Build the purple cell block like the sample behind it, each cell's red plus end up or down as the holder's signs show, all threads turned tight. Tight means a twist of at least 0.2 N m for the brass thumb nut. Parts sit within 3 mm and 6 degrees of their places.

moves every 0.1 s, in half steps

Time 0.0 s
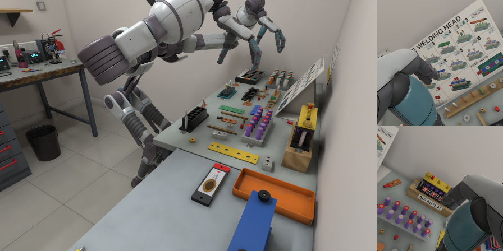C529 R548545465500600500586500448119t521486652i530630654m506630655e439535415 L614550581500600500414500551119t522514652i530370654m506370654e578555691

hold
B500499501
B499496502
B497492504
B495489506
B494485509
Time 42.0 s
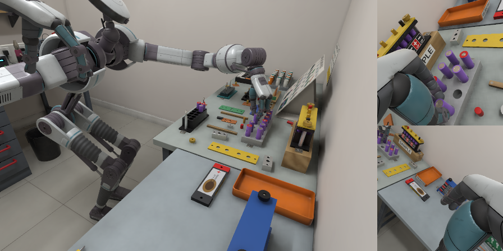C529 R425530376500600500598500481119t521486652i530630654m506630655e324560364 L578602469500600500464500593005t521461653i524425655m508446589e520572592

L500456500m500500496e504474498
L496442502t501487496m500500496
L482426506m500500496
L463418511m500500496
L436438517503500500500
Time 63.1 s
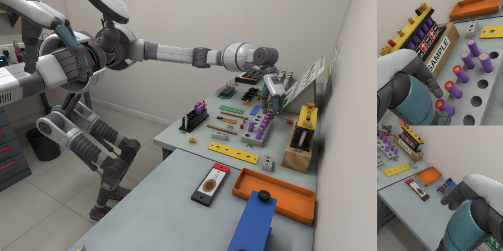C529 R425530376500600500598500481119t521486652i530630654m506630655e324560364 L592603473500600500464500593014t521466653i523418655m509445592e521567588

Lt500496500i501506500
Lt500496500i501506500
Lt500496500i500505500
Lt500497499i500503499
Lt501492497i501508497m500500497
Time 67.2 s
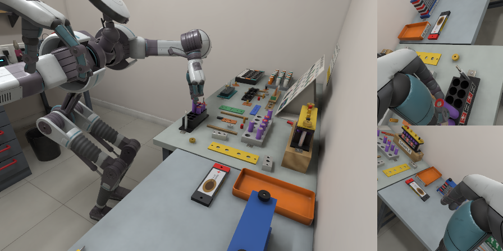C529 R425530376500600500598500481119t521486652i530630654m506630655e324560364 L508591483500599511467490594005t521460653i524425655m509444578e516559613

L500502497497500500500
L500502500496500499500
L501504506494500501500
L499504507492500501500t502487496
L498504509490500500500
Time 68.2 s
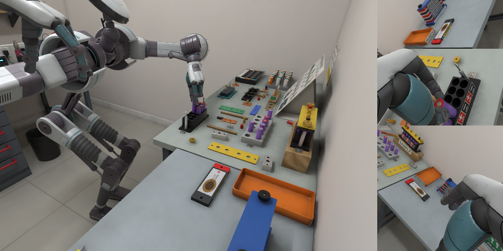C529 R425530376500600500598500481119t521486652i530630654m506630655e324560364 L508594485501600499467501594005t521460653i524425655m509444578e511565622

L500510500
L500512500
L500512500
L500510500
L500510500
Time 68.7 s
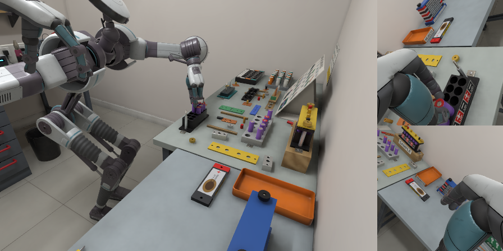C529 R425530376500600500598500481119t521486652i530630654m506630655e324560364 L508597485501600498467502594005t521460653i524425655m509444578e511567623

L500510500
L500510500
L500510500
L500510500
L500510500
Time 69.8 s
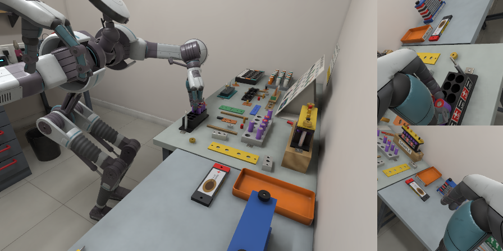C529 R425530376500600500598500481119t521486652i530630654m506630655e324560364 L508601485501600499467502594007t521461653i524424655m509444578e510569623

hold
Lt500501500i500499500
L500500500
Lt500504500i499496500
Lt500505500
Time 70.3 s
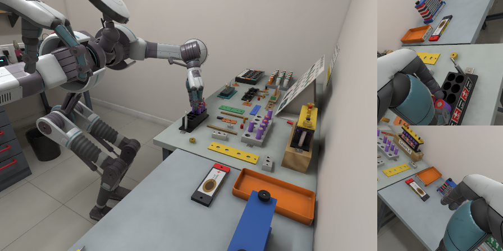C529 R425530376500600500598500481119t521486652i530630654m506630655e324560364 L508601485501600498467502594010t521463653i523421655m509444578e510569623

Lt500503500
hold
hold
hold
L500494500
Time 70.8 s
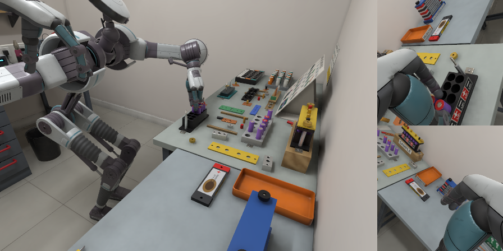C529 R425530376500600500598500481119t521486652i530630654m506630655e324560364 L508601485501600499467502594015t521466653i523419655m509444578e510569623

L500484500
L503464497t500502500i500497500m500501505e507472495
L509442495m500502509
L530442483m500502509
L559468466502500501500m500502505
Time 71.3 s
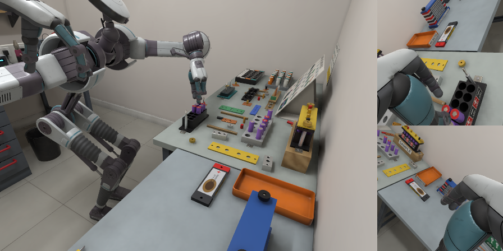C529 R425530376500600500598500481119t521486652i530630654m506630655e324560364 L513589483501600499467502594017t521468653i523416655m509447587e512563621

L584492452502498501500m500501504
L592506449m500500503e519500448
L591510450e518500450
L589510452498498499500m499499502e517502449
L589512449e516504443
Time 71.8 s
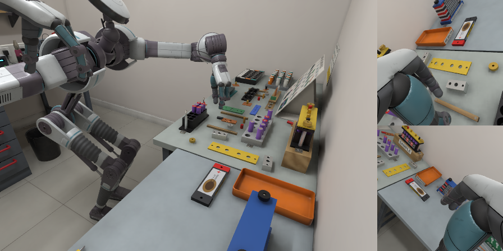C529 R425530376500600500598500481119t521486652i530630654m506630655e324560364 L537591469499600499466500594017t521468653i523416655m509447591e518563607

L590510448501498498500m500499502
L591512450
L591512450500498497500m500499501
L586512452e510498441
L578510456498498499500
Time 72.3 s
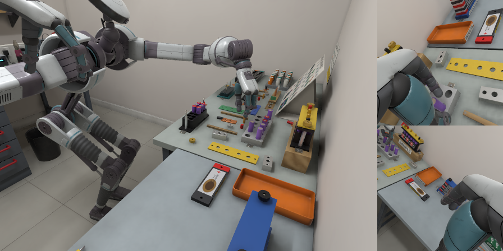C529 R425530376500600500598500481119t521486652i530630654m506630655e324560364 L561594456499600500465499594017t521468653i523415655m509446593e521563589

L562506466
L540506476500498497500
L523502488
hold
hold
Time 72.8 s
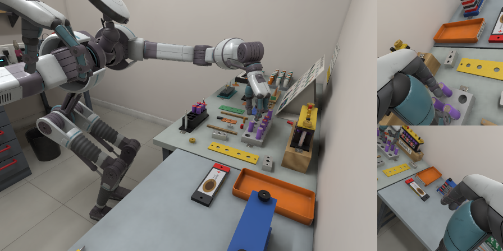C529 R425530376500600500598500481119t521486652i530630654m506630655e324560364 L568594452500600500464500593017t521468653i523415655m508446593e522563580

hold
hold
L500510500
L500520500
L500528500
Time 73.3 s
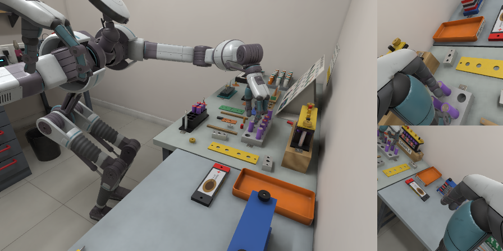C529 R425530376500600500598500481119t521486652i530630654m506630655e324560364 L568597452500600500464500593017t521468653i523415655m508446593e522564581

L500532500
L500530500
L500522500
hold
hold
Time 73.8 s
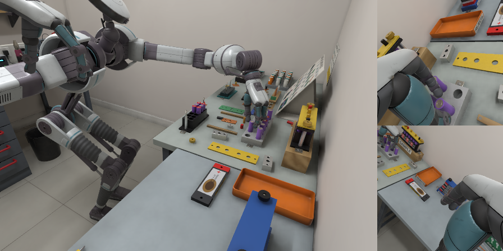C529 R425530376500600500598500481119t521486652i530630654m506630655e324560364 L568603452500600500464500593017t521468653i523415655m508446593e522567581

L498500499t500498500i500504499
Lt500495500i500507499
Lt500492500
Lt500496500i500504500
Lt500496500i500504500
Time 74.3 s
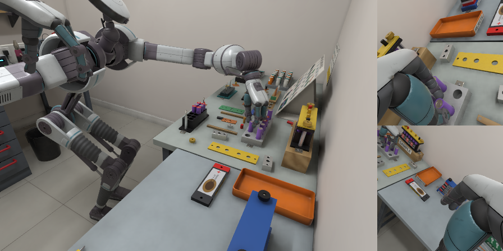C529 R425530376500600500598500481119t521486652i530630654m506630655e324560364 L568603452500600500464500593008t521462653i523422655m508446593e522567581

Lt500496500
Lt500499500i500501500
Lt501494498i501505498m500500498
Lt501490497i502510497m500501496
Lt501488496i502511496
L500498500t501488497i502512497m500500496
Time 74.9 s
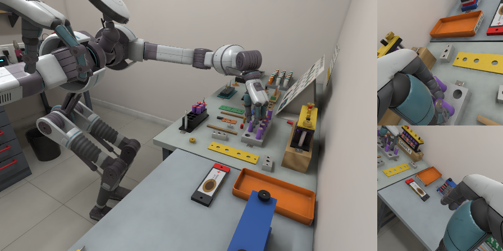C529 R425530376500600500598500481119t521486652i530630654m506630655e324560364 L568603452500600500464500593005t521460653i524424654m509446590e522567581

L500488500m500500496e500488503
L500474500t501488497m500500496e502480501
L500456500i501512496m500500496e503476500
L496442502i501513496m500500496e503472500
L485428506m500500496e502462507
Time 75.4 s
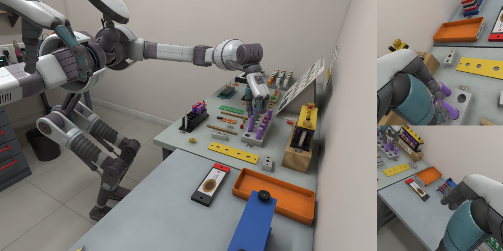C529 R425530376500600500598500481119t521486652i530630654m506630655e324560364 L568595452500600500464500593005t521460653i524425655m509446583e522562581

L471420513500498500500t502487496m500500496
L458438517502488501500
L448462522503478503500m500499498
L433484528506470502500
L419492532506466502500e495474537
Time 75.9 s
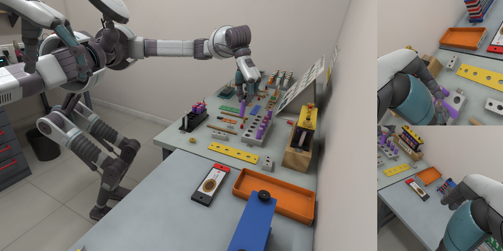C529 R425530376500600500598500481119t521486652i530630654m506630655e324560364 L556581457499600502451498587005t521460653i524424655m509445579e522554587

L408496536505466504500e495474535
L406498539506466505500e495476527
L406498539507466504500e497478516
L404498537507466504500e498476509
L404498537507466504500e499476502
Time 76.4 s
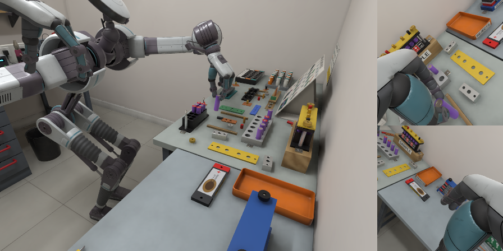C529 R425530376500600500598500481119t521486652i530630654m506630655e324560364 L530580467496600506426493566005t521460653i524424655m509445579e521548595

L410498537507468504500e499476494
L425502531506472505500e500482490
L445510522506478505500e502488491
L470528514
L488544508
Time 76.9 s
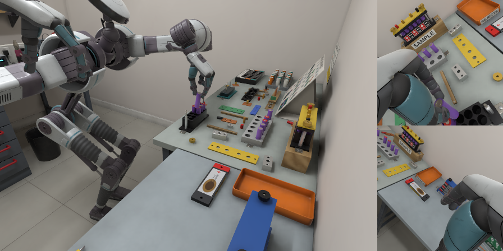C529 R425530376500600500598500481119t521486652i530630654m506630655e324560364 L512582475492599508413489548005t521460653i524424655m509445579e521545594

L499544504502500501500
L502530504
L502514501
L500504500
hold
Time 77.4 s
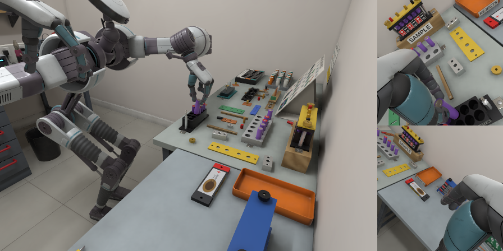C529 R425530376500600500598500481119t521486652i530630654m506630655e324560364 L512589476491599509413488548005t521460653i524424655m509445579e521550595

hold
hold
L500504500
L499508502500500497500
L499508502498500496500
L500508500
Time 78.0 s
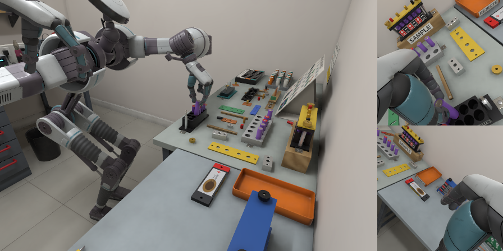C529 R425530376500600500598500481119t521486652i530630654m506630655e324560364 L512591476493599508413490548005t521460653i524424655m509445579e521550596

hold
L501504498
L500504497498500499500
L498504499497500497500
L497502503497500495500
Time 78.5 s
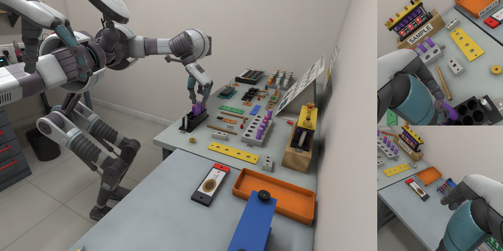C529 R425530376500600500598500481119t521486652i530630654m506630655e324560364 L512592475495600506413492548005t521460653i524424655m509445579e521552596

L496502505495500493500
L495504506492500494500
L494506508491500492500e495504522
L495508506492500494500
L495508503495500496500
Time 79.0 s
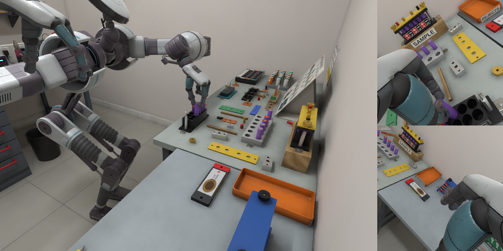C529 R425530376500600500598500481119t521486652i530630654m506630655e324560364 L511594477501600500412500548005t521460653i524424655m509445579e520553600

L496510502497500497500
L499510502
L500510500
L498510499
L498512499
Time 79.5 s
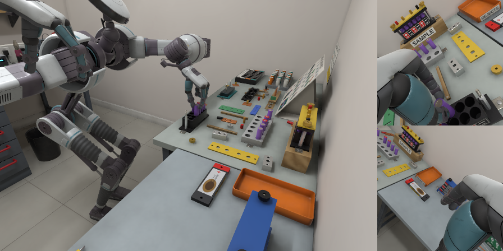C529 R425530376500600500598500481119t521486652i530630654m506630655e324560364 L511596477501600499412502548005t521460653i524424655m509445579e520555601

L500512500
L500510500
L500510500
L500510500
L500512500
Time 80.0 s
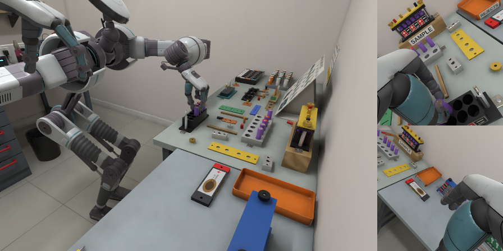C529 R425530376500600500598500481119t521486652i530630654m506630655e324560364 L511599477502600499412502548005t521460653i524424655m509445579e519557601

L500510500
L500510500
hold
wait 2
Lt501494498i501507498
L501500498t499500500i500501500
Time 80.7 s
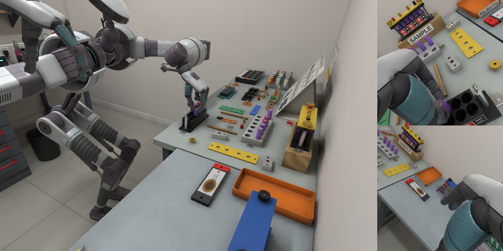C529 R425530376500600500598500481119t521486652i530630654m506630655e324560364 L511601477502600499412502548006t521460653i524424655m509445579e519558601

Lt500501500i500499500
hold
Lt501500500i500499500
Lt501500500i500499500
Lt500503500i499496500
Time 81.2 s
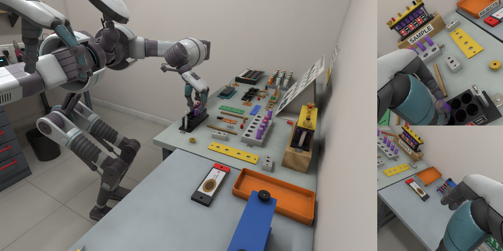C529 R425530376500600500598500481119t521486652i530630654m506630655e324560364 L511601477502600499412502548009t521462653i524422655m509445579e519558601

Lt500503500
hold
Li500499500m500500502
L500494500m500500505
L500480500m500503507
L506460499t500503500i500497500m500501508e502470501
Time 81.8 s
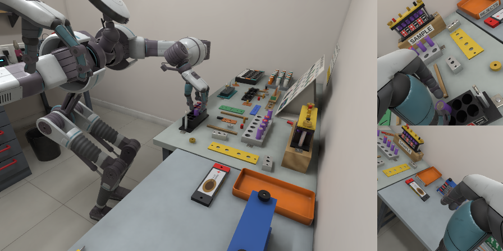C529 R425530376500600500598500481119t521486652i530630654m506630655e324560364 L511599477502600499412502548013t521465653i523418655m509446584e519558601

L516436500m500499505e500454503
L540438502500506500500m500498504
L569468505500518500500m500500503
L593496507500524500500m500500503
L606506507500526500500m500500503e488514539
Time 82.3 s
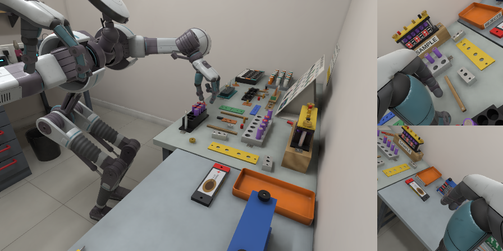C529 R425530376500600500598500481119t521486652i530630654m506630655e324560364 L524589477502600500418502557017t521468653i523415655m509446591e518552607

L611508507500526500500e490512531
L613510505500526500500e492514525
L613510505499526502500e495514512
L613510505497526500500e498514506
L613510508498526499500
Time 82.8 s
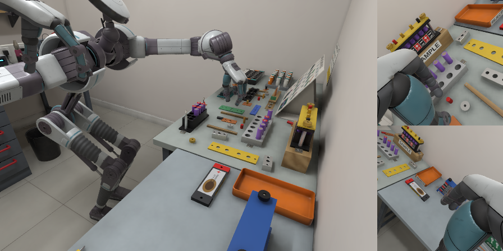C529 R425530376500600500598500481119t521486652i530630654m506630655e324560364 L554591479500600500435500576017t521468653i523415655m509446593e517555611

L613510508498526499500
L613510505500526500500
L613512505500526500500e511508462
L607510503498524499500
L600506505500522497500
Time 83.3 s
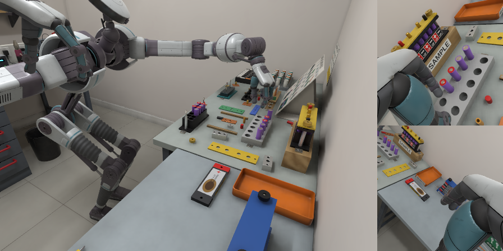C529 R425530376500600500598500481119t521486652i530630654m506630655e324560364 L584593481499600500455500589017t521468653i523415655m509446593e519558601

L579506505501518498500
L553504502501512498500
L528504500500506497500
hold
hold
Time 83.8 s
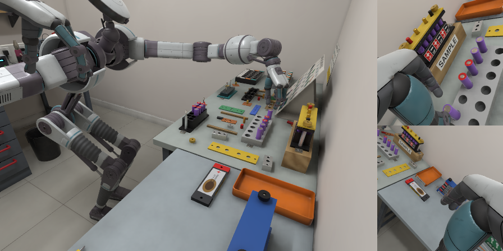C529 R425530376500600500598500481119t521486652i530630654m506630655e324560364 L597595481500600500464500593017t521468653i523415655m509446593e521560593

hold
L500500500
L500504500
L500512500
L499524502
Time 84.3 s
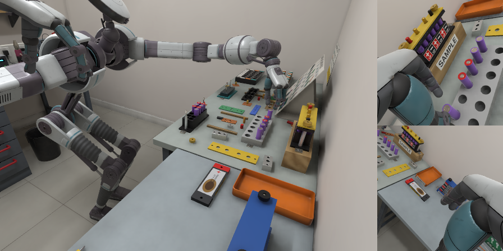C529 R425530376500600500598500481119t521486652i530630654m506630655e324560364 L597596481500600500464500593017t521468653i523415655m509446593e521560593

L499532502e499510504
L500530500
L500522500
L500516500
L500508500
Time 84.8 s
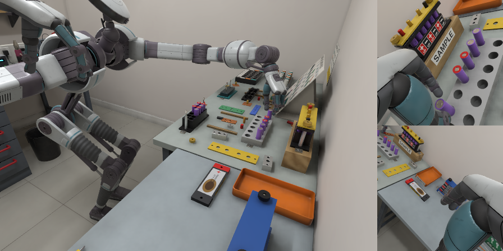C529 R425530376500600500598500481119t521486652i530630654m506630655e324560364 L597602481500600500464500593017t521468653i523415655m509446593e521563594

hold
Lt500499500i500502500
Lt500495500i500506500
Lt500492500i500509500
Lt500491500i500506500
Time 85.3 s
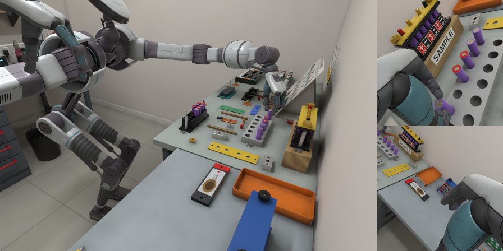C529 R425530376500600500598500481119t521486652i530630654m506630655e324560364 L597603481500600500464500593010t521463653i523421655m509446593e521563594

Lt500497500i501506500
Li500504499
Lt501495498i502509497m500500498
L500500500t501488496i502513495m500501496
L500498500t502486496i502513496
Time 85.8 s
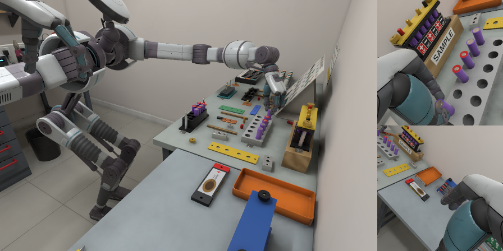C529 R425530376500600500598500481119t521486652i530630654m506630655e324560364 L597603481500600500464500593006t521462653i524426654m509446591e521563594

L500488500m500500496
L500474500m500500496
L499456502m500500496
L494440501m500500496
L483424499e502458504
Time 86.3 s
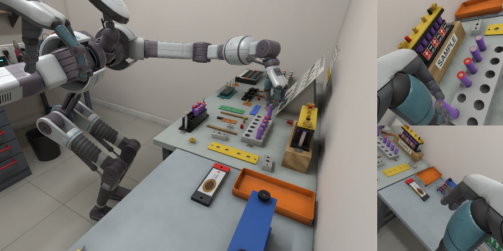C529 R425530376500600500598500481119t521486652i530630654m506630655e324560364 L597594482500600500464500593005t521461653i524425655m509446585e521560594

L463420498m500500496e500456513
L433436496503500500500e495466527
L409464497504502501500m500499497e493482536
L399486497504502501500e491488542
L397496495506502502500e491492536
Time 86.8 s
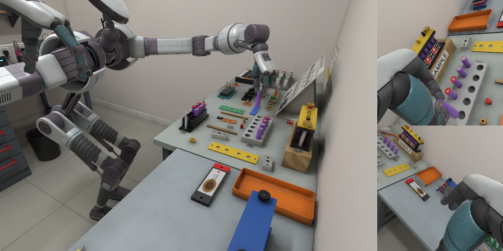C529 R425530376500600500598500481119t521486652i530630654m506630655e324560364 L578580481501600502464498593005t521461653i524425655m509445580e519552602

L394500496m500499499e490494534
L393500494503500503500e491494529
L393500494503502503500e492494525
L394498496506502502500e496492515
L396498494e497490510
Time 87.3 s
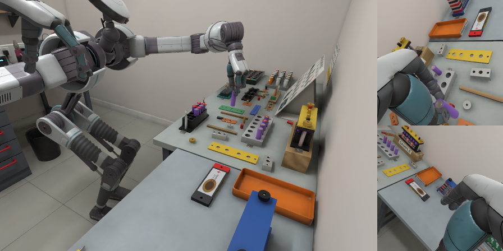C529 R425530376500600500598500481119t521486652i530630654m506630655e324560364 L550580480501600506465495594006t521461653i524425655m509444579e517550609

L396500494503502503500e497490510
L394500496503502503500e497486503
L394500496506502502500
L394498493
L397500493503500503500
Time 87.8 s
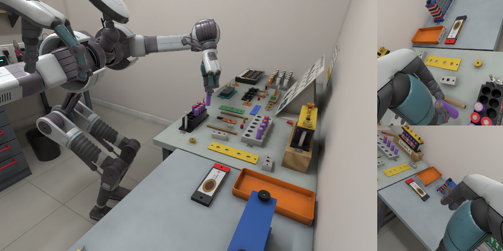C529 R425530376500600500598500481119t521486652i530630654m506630655e324560364 L521580478501600509467491594006t521461653i524425655m509444579e517547610

L410504496506500502500e504482485
L429510498
L457526498502502501500
L484542500
L502544501
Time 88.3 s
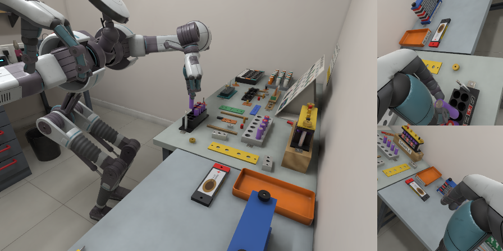C529 R425530376500600500598500481119t521486652i530630654m506630655e324560364 L505585478500599512467489594006t521461653i524425655m509444579e518547607

L504532501
L500516500
hold
L500500500
hold
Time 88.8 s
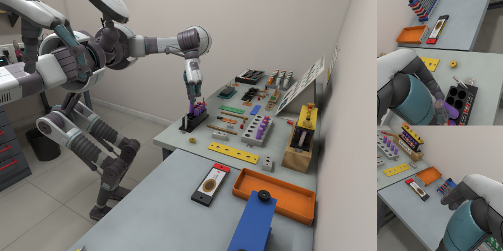C529 R425530376500600500598500481119t521486652i530630654m506630655e324560364 L505589478500599512467489594006t521461653i524425655m509444579e518550608

hold
Lt503486496
L500502500
L500506500
L500508500501500498500
L500506500
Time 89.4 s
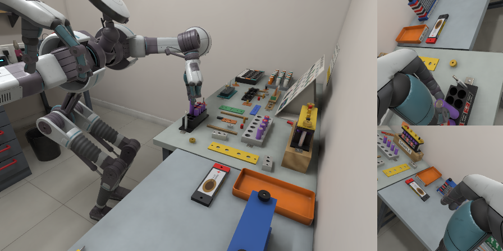C529 R425530376500600500598500481119t521486652i530630654m506630655e324560364 L506591478500599512467489594006t522461653i524425655m509444579e518551608

L500504497
hold
L500502497
L500502500496500499500
L499504504493500499500
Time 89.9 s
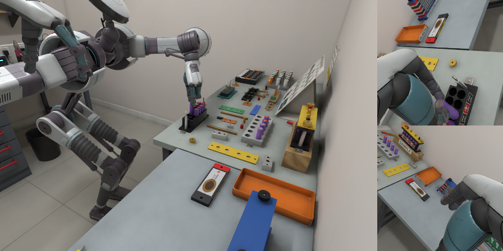C529 R425530376500600500598500481119t521486652i530630654m506630655e324560364 L505592477501599511467489594006t522460653i524425655m509444579e518552608

L499504507493500499500e494506523
L501504508492500501500
L501504508490500500500
L499506507490500500500
L499508507492500501500
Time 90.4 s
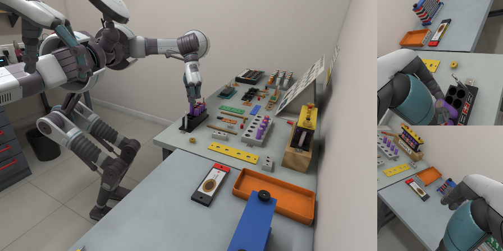C529 R425530376500600500598500481119t521486652i530630654m506630655e324560364 L505593479501600503467497594006t522460653i524425655m509444579e515555614

L499508504494500501500
L500510503497500500500
L500512500
L500512500
L500510500
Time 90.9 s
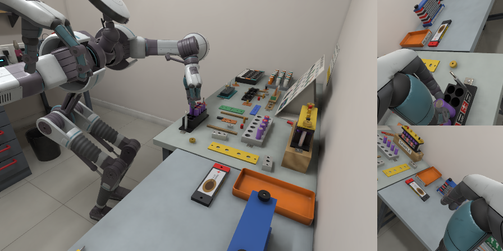C529 R425530376500600500598500481119t521486652i530630654m506630655e324560364 L505596480501600501467500594006t522460653i524425655m509444579e514558617

L499510502
L499510502
L500510500
L500510500
L500510500
